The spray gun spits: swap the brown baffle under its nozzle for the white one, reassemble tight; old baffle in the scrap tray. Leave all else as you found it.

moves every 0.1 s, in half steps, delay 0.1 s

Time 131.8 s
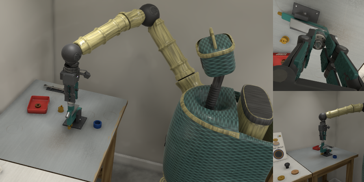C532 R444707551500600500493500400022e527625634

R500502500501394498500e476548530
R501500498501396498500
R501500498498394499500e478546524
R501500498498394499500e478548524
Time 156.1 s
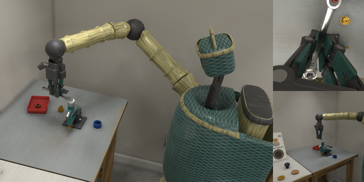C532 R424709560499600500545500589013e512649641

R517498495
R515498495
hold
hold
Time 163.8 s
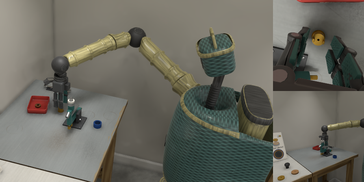C532 R423743586500600500520500598044e516668660

hold
R500522500
R500542500
R500542500e493520502
R501526498e498518506
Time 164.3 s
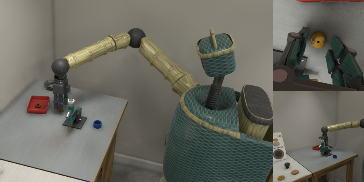C532 R423748586500600500520500598044e516669660

R501514498
R500508500
hold
hold
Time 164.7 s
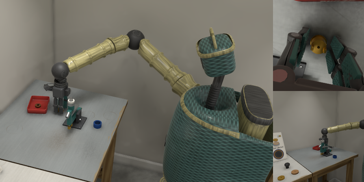C532 R423752586500600500520500598044e515672660

R501500498500500500460
R501500498500500500460
R500500500500500500460
R500500500500500500475
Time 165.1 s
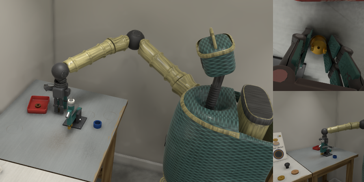C532 R423752586500600500520500598025e515672660

hold
hold
R501470498
R501440498
R505416491e512466496
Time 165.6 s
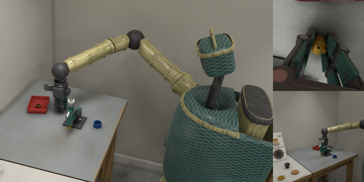C532 R423750586500600500520500598025e515671660

R511410483e511464493
R517404470e509458486
R526402458e509452482
R531404450e508450477
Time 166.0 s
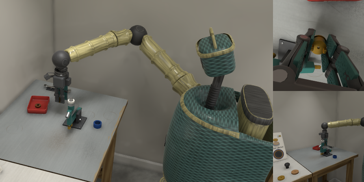C532 R425731583500600500520500598025e518663658

R530406447e507452475
R531410445e505454474
R533410444e504454472
R538416437e503454467
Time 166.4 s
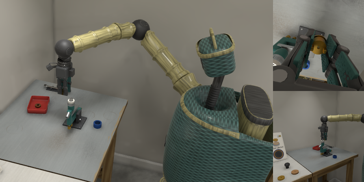C532 R432711572500600500520500598024e520652653

R542430430e502460467
R544464426e497468467
R539500433e491484473
R526532456e488502487
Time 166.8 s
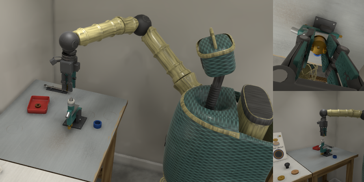C532 R440697557500600500520500598024e520643647

R514550479e487514500
R504544495e492516505
R500528500e494512504
R500514500
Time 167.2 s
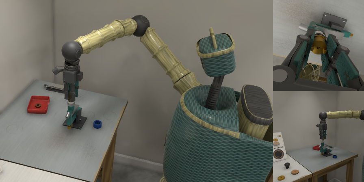C532 R444705551500600500520500598024e518645645

R500508500
hold
R500502500
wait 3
R500500500500500500512
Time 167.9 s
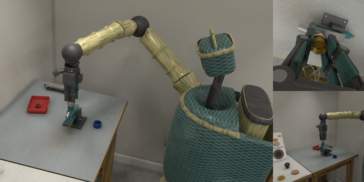C532 R444707551500600500520500598024e517645646

hold
hold
hold
R500496500
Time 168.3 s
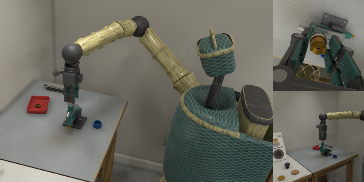C532 R444707551500600500520500598037e517646646

R500474500
R503450499
R518442504502496501500e518480502
R538450512502488501522e527488518
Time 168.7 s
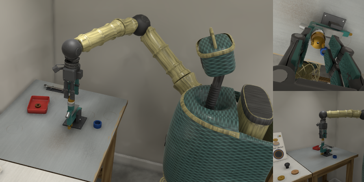C532 R444700551500600500520500598037e519643645

R566472524500476500500e538498541
R585498529501464498500e543508556
R583532528501458498500e536526560
R572562524501458498500e524540556
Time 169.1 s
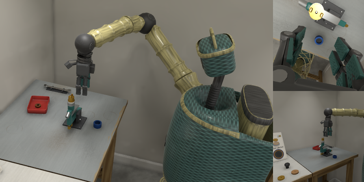C532 R459696556499600500500500600059e526642653

R555584520499458497500e512548549
R543594516499458497500e501552539
R535598510501458498500e495554532
R529600508500458500500e491556524
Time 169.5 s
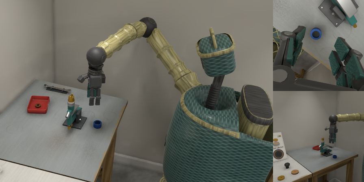C532 R470715560500600500469500595059e530652663

R525600507498458499500e491558524
R523598506499460497500e489554519
R517582506500472500500e491544514
R512564502500484500500e494532511
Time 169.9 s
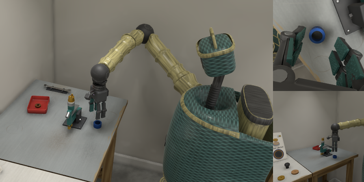C532 R476736562500600500442500582059e528664668

R508540501500492500500e494520504
R502524501
R498512499
R501508498
